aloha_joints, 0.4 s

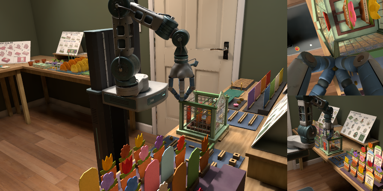R joints 65 -85 -8 134 -2 53 82, 367 -52 184, 1 3 -100, 51 -86 -2, 6, tips 0 -12 157, 12 0 157, 0 13 157, -13 0 156. Torso joints 593. Base. Camera 868 -980 552, -58 75 -32, 80 60 -4
[1.138, -1.491, -0.136, 2.332, -0.043, 0.929, 1.428, 0.04, 0.000, -0.012, 0.157, 0.012, 0.000, 0.157, 0.000, 0.013, 0.157, -0.013, 0.000, 0.156, 0.593, 0.000, 0.000, 0.000]

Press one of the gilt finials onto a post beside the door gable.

[1.132, -1.482, -0.096, 2.360, -0.041, 0.866, 1.421, 0.00, 0.000, 0.004, 0.147, -0.013, 0.000, 0.140, 0.000, -0.012, 0.141, 0.010, 0.000, 0.142, 0.592, 0.000, 0.000, 0.000]
